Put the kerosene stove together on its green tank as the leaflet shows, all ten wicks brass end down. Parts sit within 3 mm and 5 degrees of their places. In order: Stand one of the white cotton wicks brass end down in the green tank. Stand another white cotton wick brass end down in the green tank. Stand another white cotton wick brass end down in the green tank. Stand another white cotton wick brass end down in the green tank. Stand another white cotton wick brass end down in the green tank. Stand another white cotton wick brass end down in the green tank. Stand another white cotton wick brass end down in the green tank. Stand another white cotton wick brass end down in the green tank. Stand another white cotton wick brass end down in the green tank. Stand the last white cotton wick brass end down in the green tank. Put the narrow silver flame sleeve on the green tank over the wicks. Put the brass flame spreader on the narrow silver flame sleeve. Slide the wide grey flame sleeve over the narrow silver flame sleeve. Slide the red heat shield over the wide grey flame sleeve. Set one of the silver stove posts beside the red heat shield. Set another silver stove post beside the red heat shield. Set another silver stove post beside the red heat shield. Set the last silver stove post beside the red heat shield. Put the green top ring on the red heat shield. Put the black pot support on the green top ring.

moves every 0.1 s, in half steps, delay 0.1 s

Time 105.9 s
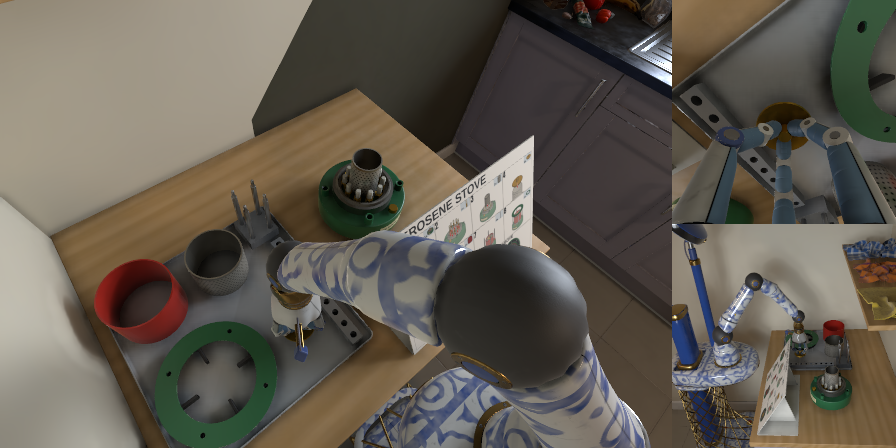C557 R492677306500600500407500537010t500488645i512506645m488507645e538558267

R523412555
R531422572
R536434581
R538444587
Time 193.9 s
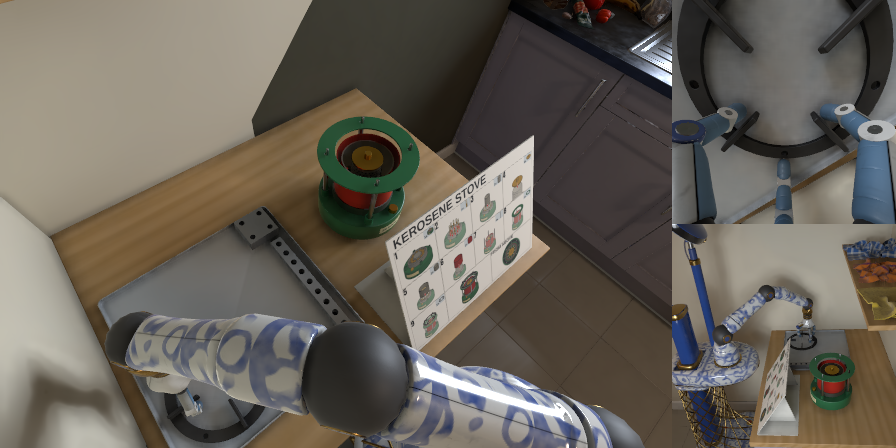C557 R441690280500600500442500418088t500446646i544526646m455526646e510588263

Rt500502500m500500501
Rt500504500i500500501m500501500
Rt500505500
Rt500505500
Rt500500501m501500500
Rt500507500i489494499m511493500
Rt500515498i479488496m521487497
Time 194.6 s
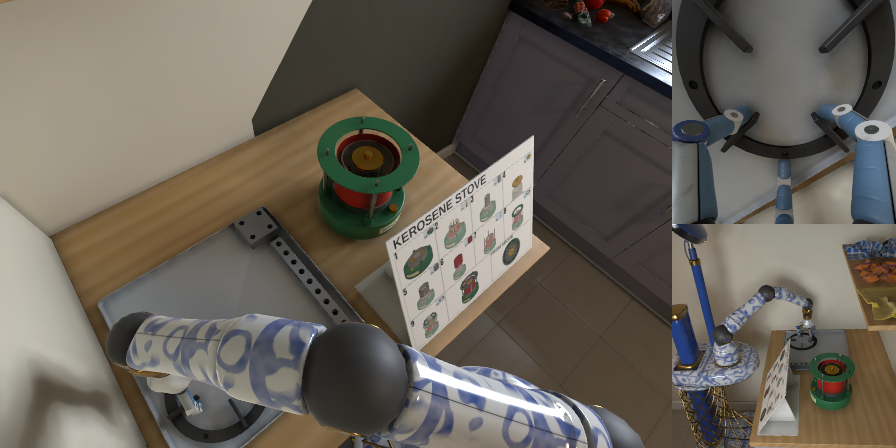C557 R441690280500600500442500418087t500450647i545526647m454527646e510588263

Rt500522496i473484493m528484494
Rm525486494
Rt500520495
R502500499
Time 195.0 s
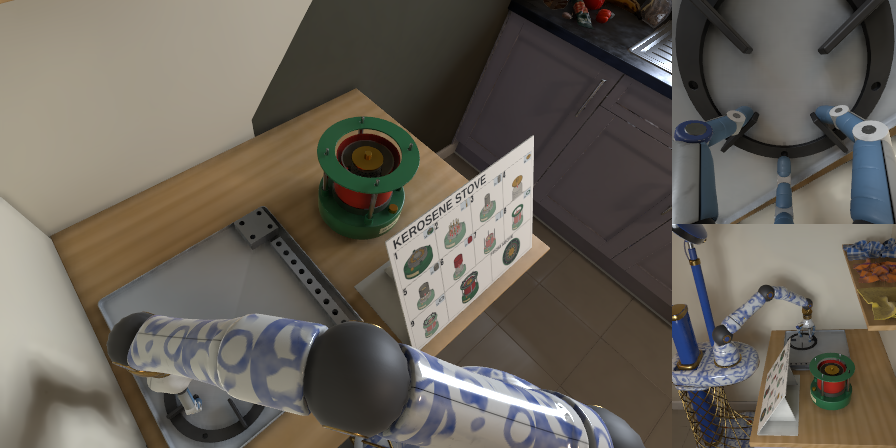C557 R441690280499600501442500419079t500453647i542524647m459524646e510588263

R502488499i475485493
R501472502499502498500t500519496
R504446505499510498500
R509426508500518497500
